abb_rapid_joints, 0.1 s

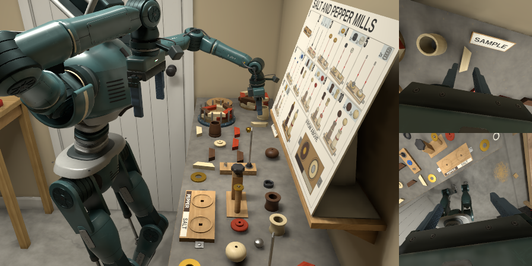R joints 138 52 -101 123 -50 97 -109, 300 -184 366, 0 0 -100, 0 -100 0, 110. L joints 100 71 -120 76 -85 63 20, 483 528 79, 13 4 -99, 27 -96 -1, 36. Torso joints 456. Base. Camera 646 -853 662, -28 85 -45, 95 31 0
T_ROB_R: MoveAbsJ [138.4,51.6,-100.7,123.2,-50.1,97.2,-108.8], vmax, fine, tool0;
T_ROB_R: g_MoveTo 110.0;
T_ROB_L: MoveAbsJ [99.7,70.5,-119.9,76.1,-84.9,63.2,20.2], vmax, fine, tool0;
T_ROB_L: g_MoveTo 35.8;
Set_torso [455.8];
Set_base [0.0,0.0,0.0];

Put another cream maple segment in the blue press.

T_ROB_R: MoveAbsJ [138.4,51.6,-100.7,123.1,-50.1,97.2,-108.8], vmax, fine, tool0;
T_ROB_L: MoveAbsJ [99.1,70.3,-119.9,75.8,-84.7,62.6,20.0], vmax, fine, tool0;
Set_base [0.1,-0.2,0.0];
